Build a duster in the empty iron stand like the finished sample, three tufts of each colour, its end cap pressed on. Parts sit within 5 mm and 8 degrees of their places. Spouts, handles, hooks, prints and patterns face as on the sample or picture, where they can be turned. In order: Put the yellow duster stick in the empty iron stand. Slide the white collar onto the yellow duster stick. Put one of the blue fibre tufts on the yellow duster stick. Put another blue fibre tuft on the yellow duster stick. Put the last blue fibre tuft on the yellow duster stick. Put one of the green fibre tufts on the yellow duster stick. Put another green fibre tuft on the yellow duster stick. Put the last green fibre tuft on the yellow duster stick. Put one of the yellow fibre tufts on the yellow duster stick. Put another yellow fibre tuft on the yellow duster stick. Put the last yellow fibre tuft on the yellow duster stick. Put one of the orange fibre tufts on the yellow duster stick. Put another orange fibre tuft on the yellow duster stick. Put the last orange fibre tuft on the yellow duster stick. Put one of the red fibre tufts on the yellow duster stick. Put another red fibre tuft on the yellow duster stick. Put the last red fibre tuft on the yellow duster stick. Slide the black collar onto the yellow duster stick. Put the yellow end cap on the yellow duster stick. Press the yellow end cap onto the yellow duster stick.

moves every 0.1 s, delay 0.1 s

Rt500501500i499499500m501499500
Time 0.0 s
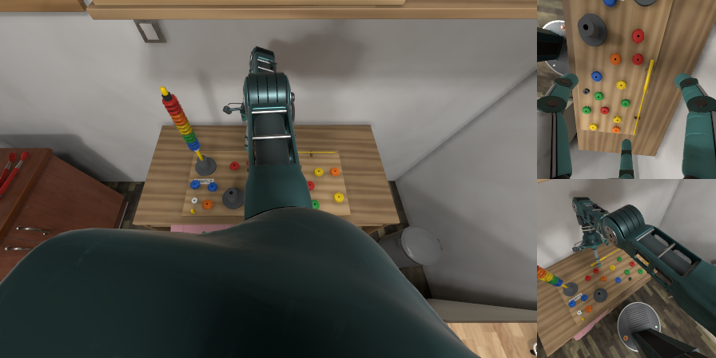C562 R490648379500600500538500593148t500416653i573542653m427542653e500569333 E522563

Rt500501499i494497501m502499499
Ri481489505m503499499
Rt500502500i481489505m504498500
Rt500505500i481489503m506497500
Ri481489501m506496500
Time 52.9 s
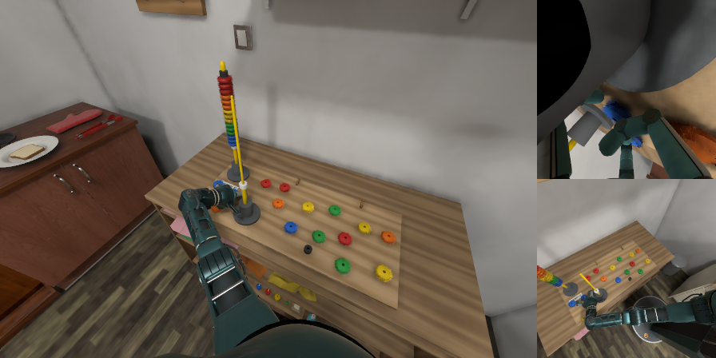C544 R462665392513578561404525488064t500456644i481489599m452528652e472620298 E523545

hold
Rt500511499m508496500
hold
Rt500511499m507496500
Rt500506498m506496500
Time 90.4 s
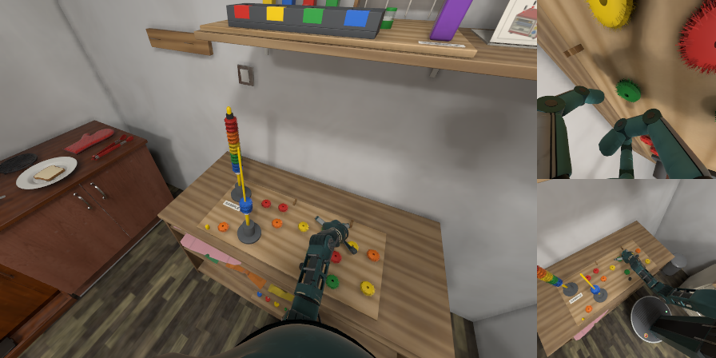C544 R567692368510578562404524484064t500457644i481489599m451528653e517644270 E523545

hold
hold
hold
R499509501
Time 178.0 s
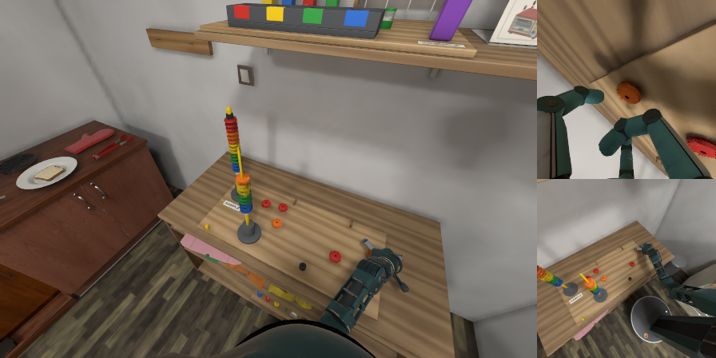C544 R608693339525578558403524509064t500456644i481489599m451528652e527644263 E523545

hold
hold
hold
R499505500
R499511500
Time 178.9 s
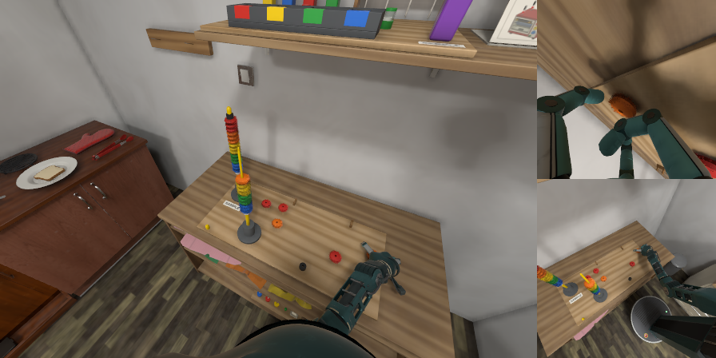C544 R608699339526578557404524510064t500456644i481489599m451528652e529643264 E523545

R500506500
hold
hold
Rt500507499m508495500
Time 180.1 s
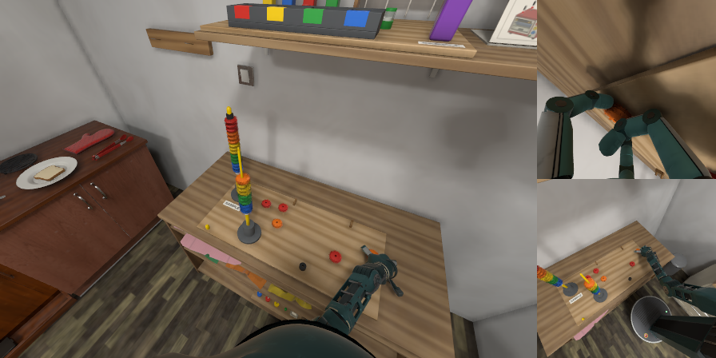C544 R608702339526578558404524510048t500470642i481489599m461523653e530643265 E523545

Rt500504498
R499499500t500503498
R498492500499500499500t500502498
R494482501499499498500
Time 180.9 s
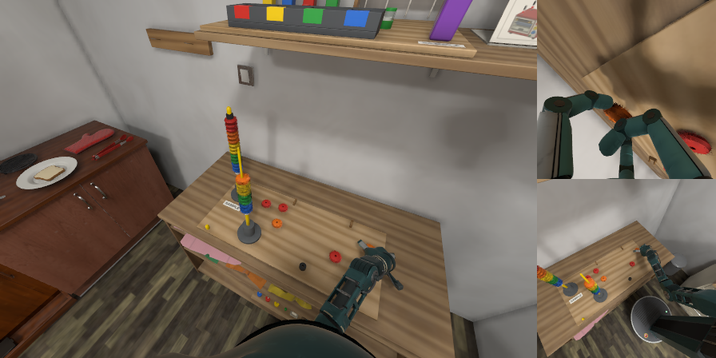C544 R600690340524579557404527503048t500470641i481489599m461523653e524645262 E523545

R460462509499486499500
R460462510499485499500
R460463510500485500500
R460463510500485500500
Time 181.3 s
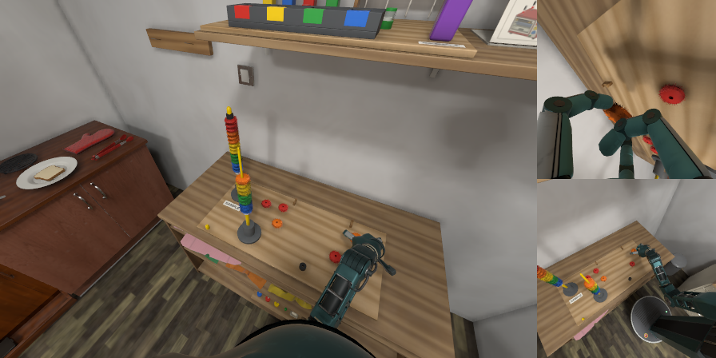C544 R583674344514580559406529484048t500470641i481489599m461523653e518647257 E523545

R460463510501484500500
R460462511502483500500
R461462512502483500500
R462462512502483500500
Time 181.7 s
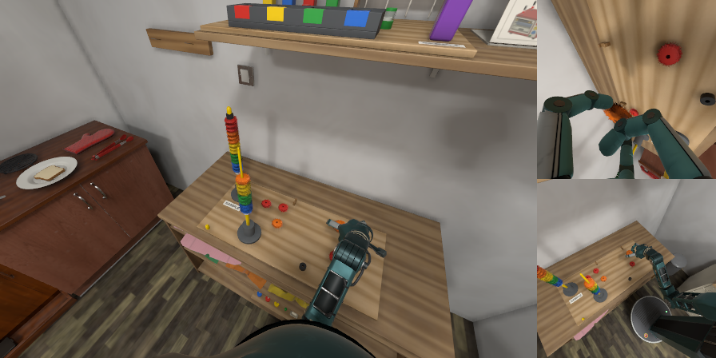C544 R566658348501579562412530463048t500470641i481489599m461523653e516648257 E523545

R463461513502484501500
R463460514502484501500
R464459514503483501500
R464459514503483502500
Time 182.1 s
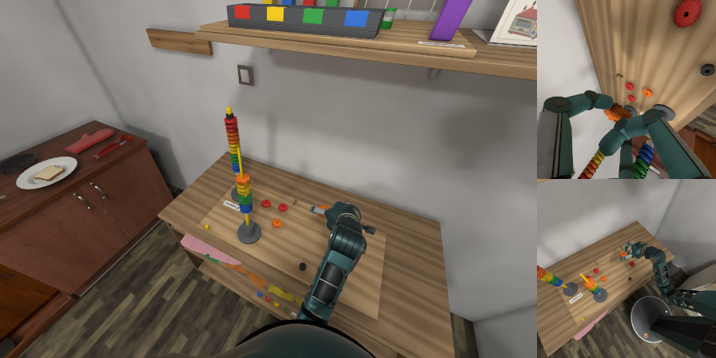C544 R550642354486577562423531444048t500470641i481489599m461523653e518646263 E523545

R465459513502483502500
R466458513501484502500
R466457512501484501500
R466456511501484501500
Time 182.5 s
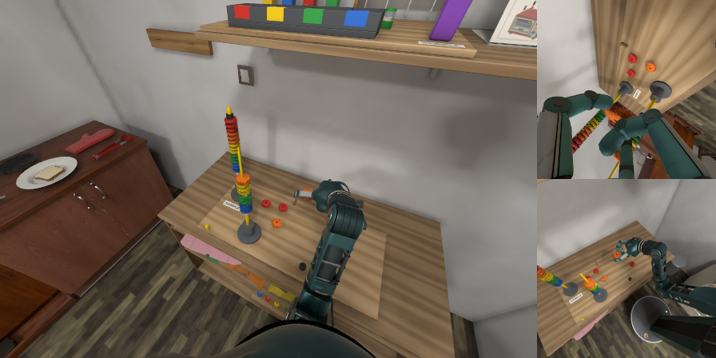C544 R535624359470575559438531428048t500470641i481489599m461523653e522641276 E523545

R467456510500484501500
R467455509500484501500
R467455507499484501500
R467455506498485500500
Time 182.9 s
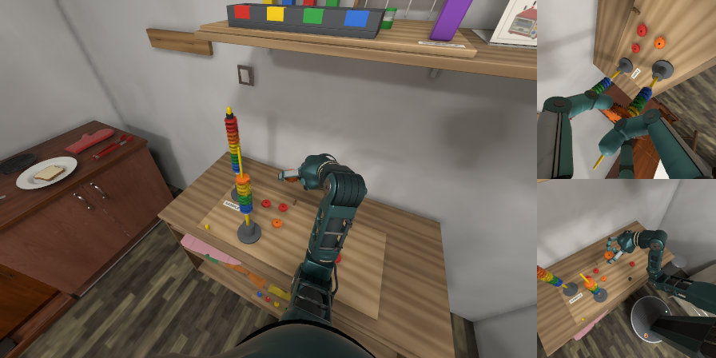C544 R520606363457575551456531416048t500470641i481489599m461523653e526630292 E523545

R466456506498485500500
R464457506498484499500
R460460506497483499500
R457466508497483499500
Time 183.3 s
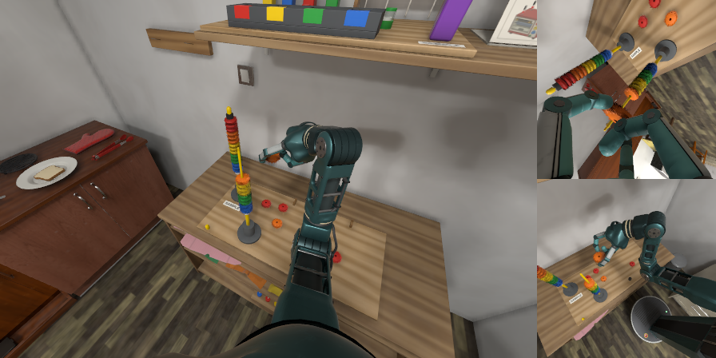C544 R505588365448577537476529407048t500470641i481489599m461523653e526614308 E523545

R457475510498484500500
R459484511498486501500
R468495509498490501500
R480502507499494501500
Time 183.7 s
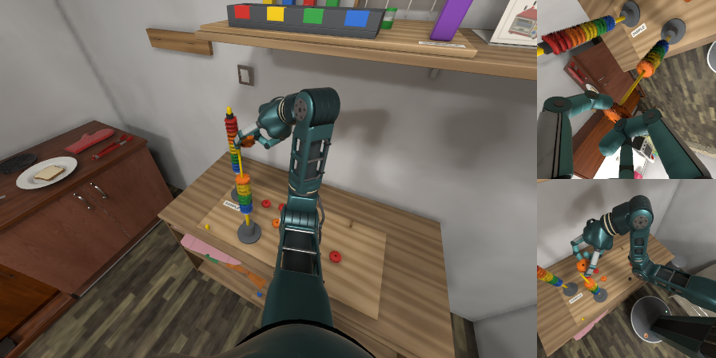C544 R487578369441578522497525403048t500470641i481489599m461523653e519601318 E523545

R491504504
R498502501
hold
hold
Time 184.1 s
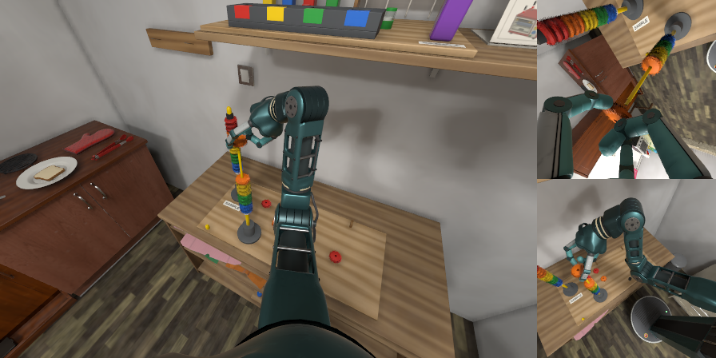C544 R484580370440578519501524403048t500470641i481489599m461523653e515601319 E523545

R499504500
R498508500
R498510500
R499509500
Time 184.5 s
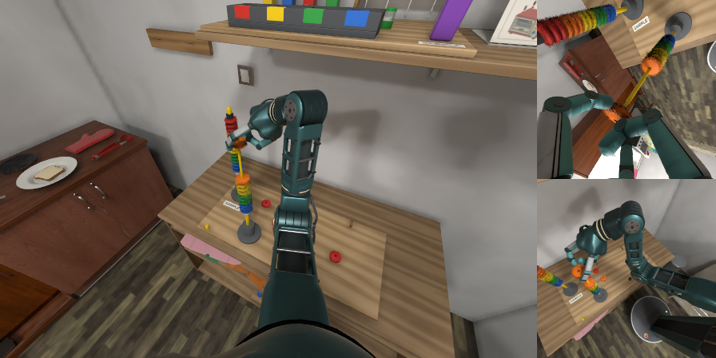C544 R483582370440578519500524403048t500470641i481489599m461523653e515602318 E523545

R500509500
R500508500
R500508500
R500507500
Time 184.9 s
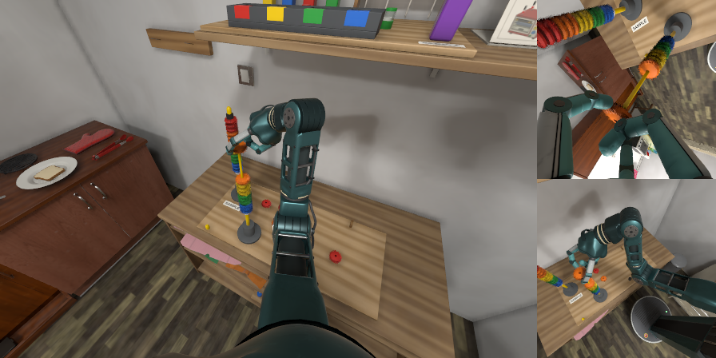C544 R483585370440578519500524403048t500470641i481489599m461523653e515606317 E523545

hold
hold
hold
R500509499500503500500
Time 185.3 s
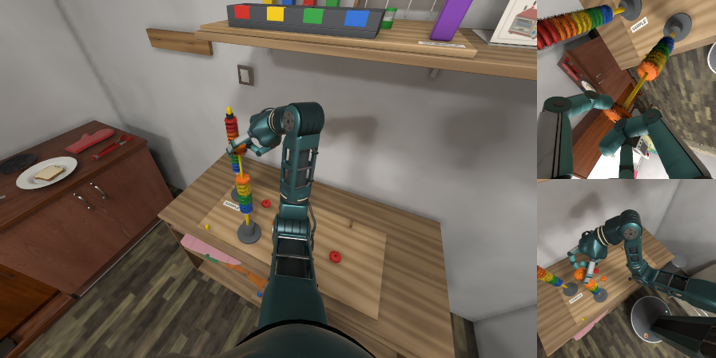C544 R483587370440578519500525403048t500470641i481489599m461523653e515607316 E523545

R500520499500506500500
R499533498499510500500
R499542498499514500500
R499544497499515500500
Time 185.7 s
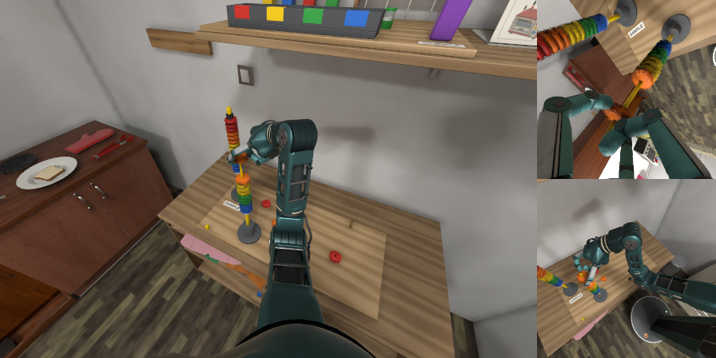C544 R483597370442578525490524403048t500470641i481489599m461523653e512614312 E523545

R499541497499514500500
R500530498499510500500
R500519499500506500500
R500509499500503500500
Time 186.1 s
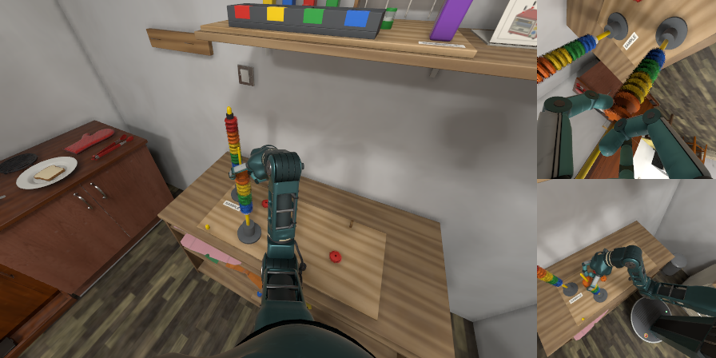C544 R483612369447578534473523406048t500470641i481489599m461523653e508627300 E523545

hold
R500500500
hold
Rt500490502m492505500
Rt500486505
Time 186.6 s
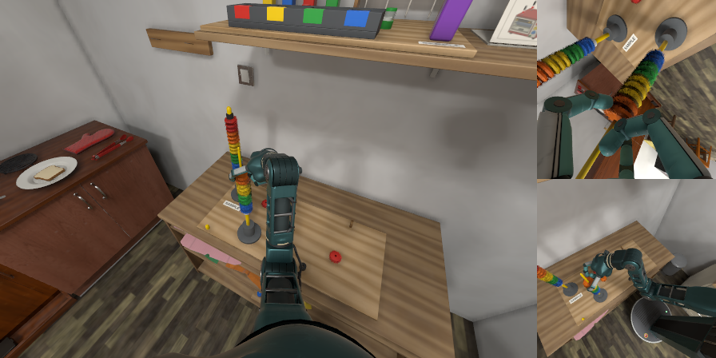C544 R483613369448578535471522407048t500470641i481489599m461523653e507629298 E523545

Rt500486505
Rt500489503m494504499
Rt500496501m497502499
Rt500499500
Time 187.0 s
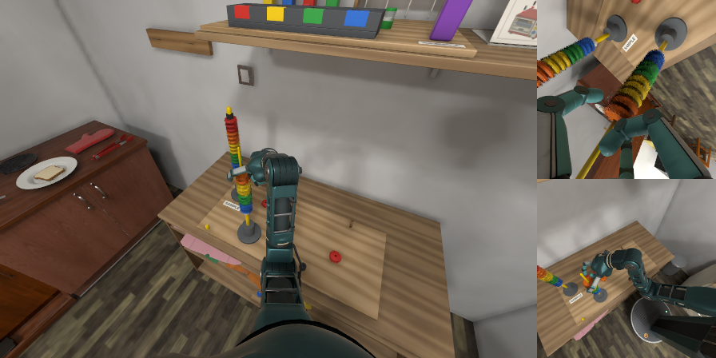C544 R483613369448578535471522407066t500453646i481489599m452528653e507629298 E523545

Rt500502500
Rt500502499
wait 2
R506501494t500501499
R512503488500501500500
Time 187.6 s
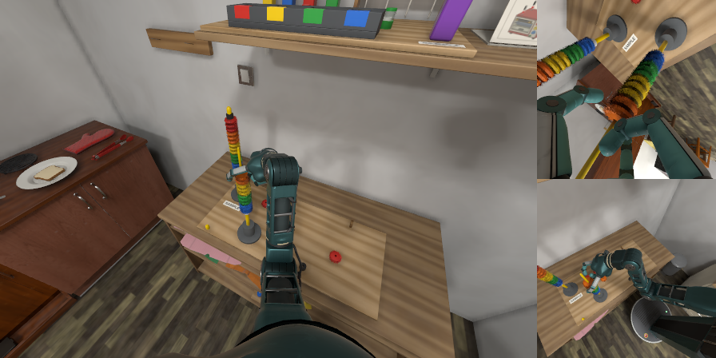C544 R483613369448578535472522407065t500455645i481489599m451528653e507629298 E523545

R519512481500503501500t500501499
R524524478501504501500
R523536481501507501500
R520545487501509500500
